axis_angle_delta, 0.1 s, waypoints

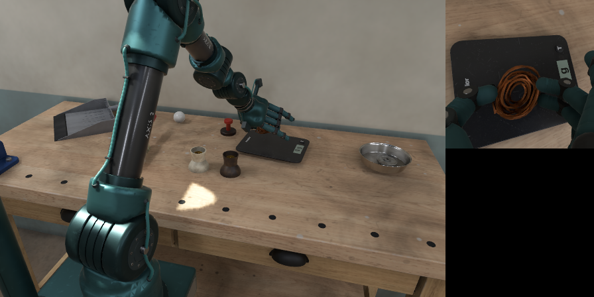R 629 -201 82, 57 -38 -73, -30 -92 24, 43, tips 0 -34 132, 35 77 145, 12 25 131, -12 28 131, -35 79 145. Camera -395 -315 562, 85 22 -48, 25 -97 0

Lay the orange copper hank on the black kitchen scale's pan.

position: 0.6 -0.3 -2.0; rotation: -0.24 0.04 0.97 0.3; gripper: 2.8; thumb: 0.0 1.6 -0.5; index: 0.0 0.1 0.0; middle: 0.0 -1.4 -0.6; ring: 0.0 -1.3 -0.6; little: 0.0 0.0 0.0
